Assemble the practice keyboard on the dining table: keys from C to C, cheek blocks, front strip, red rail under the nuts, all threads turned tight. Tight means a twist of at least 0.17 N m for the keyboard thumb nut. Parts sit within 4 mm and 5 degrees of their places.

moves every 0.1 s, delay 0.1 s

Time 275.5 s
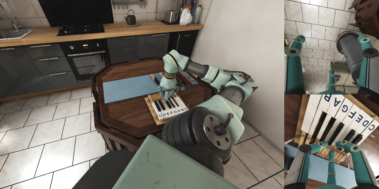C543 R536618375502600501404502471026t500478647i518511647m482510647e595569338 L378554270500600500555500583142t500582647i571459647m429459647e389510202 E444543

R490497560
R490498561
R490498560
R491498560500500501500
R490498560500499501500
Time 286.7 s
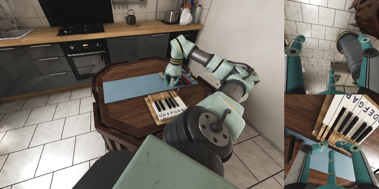C543 R544607386501600501404501471023t500481647i517510647m483510646e594563339 L378555270500600500555500583142t500582647i571459647m429459647e389510202 E444543

hold
hold
B496496500
B490488500
B483479500
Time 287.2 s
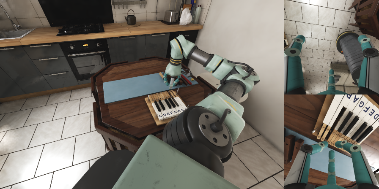C543 R544607387501600501404501471023t500481647i517510647m483510646e595563339 L378555270500600500555500583142t500582647i571459647m429459647e389510202 E444543

B476471500
B469464499
B463458499
B460454499
B457450500
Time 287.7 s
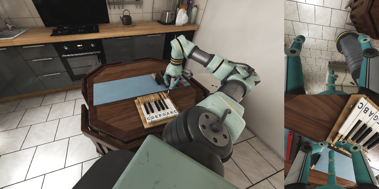C543 R545607386501600501404501471023t500481647i517510647m483510646e595563339 L379554270500600500555500583142t500582647i571459647m429459647e390510202 E444543

B455447499
B454446499
B455448499
B457450500
B460453499
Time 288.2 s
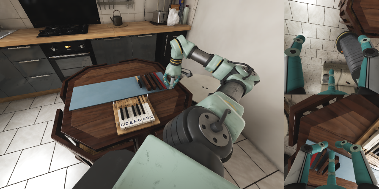C543 R544607386501600501404501471023t500481647i517510647m483510646e594563339 L378554270500600500555500583142t500582647i571459647m429459647e388510202 E444543

B464458499
B469465499
B475472500
B482479500
B490488500
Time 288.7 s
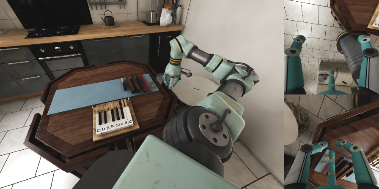C543 R543607386501600501404501470023t500481647i517510647m483510646e593563339 L377554270500600500555500583142t500582647i571459647m429459647e387510201 E444543

hold
hold
hold
hold
hold
